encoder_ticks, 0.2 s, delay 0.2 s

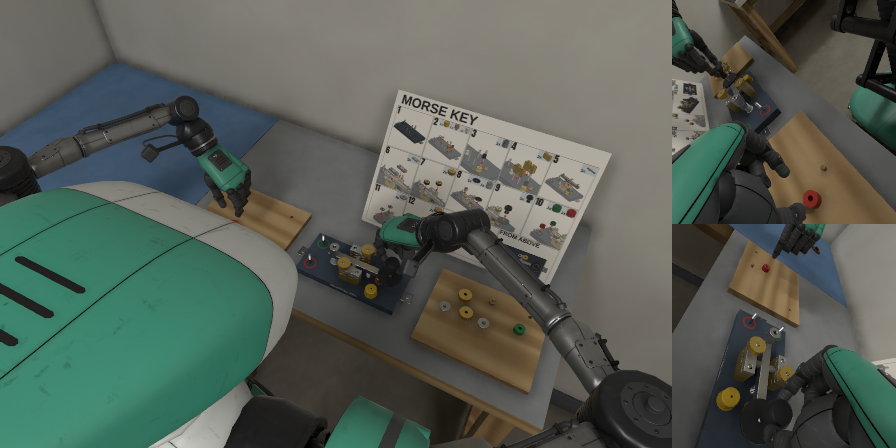R joints 89 51 -92 104 99 -48 -24, 486 -83 95, 3 1 -100, 33 94 2, 14, tips 16 27 124, 16 67 125, 7 45 63, -10 43 56, -22 42 51. L joints 86 63 -90 82 125 -78 -88, 475 287 79, 0 0 -100, 18 98 0, 17, tips 16 -25 125, 15 -69 125, 7 -44 74, -10 -40 66, -21 -39 59. Torso joints 284. Base. Camera -45 -220 849, 58 28 -77, 44 -90 1
3063,2630,999,3226,3171,1499,1769,14,16,27,124,16,67,125,7,45,63,-10,43,56,-22,42,51,3032,2761,1024,2979,3465,1156,1051,17,16,-25,125,15,-69,125,7,-44,74,-10,-40,66,-21,-39,59,284,0,0,2048

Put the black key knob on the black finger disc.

3057,2628,997,3224,3167,1505,1768,0,16,40,120,17,54,122,7,45,63,-11,44,55,-21,41,51,3032,2761,1024,2979,3465,1156,1051,17,16,-26,125,15,-68,125,6,-44,74,-10,-40,65,-21,-39,59,284,0,0,2048
